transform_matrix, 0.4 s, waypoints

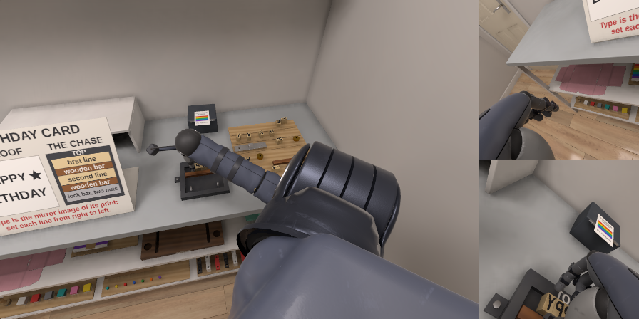R 494 -441 48, 0 1 -100, 65 -76 0, 19, tips 15 23 125, 16 71 126, 7 44 66, -10 41 58, -22 41 53. L 611 228 99, 0 0 -100, -100 0 0, 96, tips 15 12 123, 21 -106 124, 4 -106 125, -13 -107 122, -28 -104 102. Base. Head -60 48. Camera 89 -68 654, 33 -58 -75, -87 -50 0
right matrix: 0.761 0.649 0.003 0.494 0.649 -0.761 0.006 -0.441 0.006 -0.003 -1.000 0.048; gripper: 0.019; thumb: 0.015 0.023 0.125; index: 0.016 0.071 0.126; middle: 0.007 0.044 0.066; ring: -0.010 0.041 0.058; little: -0.022 0.041 0.053
left matrix: 0.001 -1.000 -0.001 0.611 -1.000 -0.001 0.000 0.228 0.000 0.001 -1.000 0.099; gripper: 0.096; thumb: 0.015 0.012 0.123; index: 0.021 -0.106 0.124; middle: 0.004 -0.106 0.125; ring: -0.013 -0.107 0.122; little: -0.028 -0.104 0.102
base: 0.000 0.000 0.000
head: -1.053 0.842

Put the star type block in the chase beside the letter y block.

right matrix: 0.564 0.826 0.002 0.452 0.826 -0.564 0.005 -0.464 0.005 -0.001 -1.000 0.105; gripper: 0.020; thumb: 0.015 0.022 0.125; index: 0.015 0.072 0.126; middle: 0.007 0.044 0.072; ring: -0.010 0.040 0.065; little: -0.021 0.038 0.058
left matrix: 0.001 -1.000 0.000 0.611 -1.000 -0.001 0.000 0.227 0.000 0.000 -1.000 0.099
head: -1.051 0.842
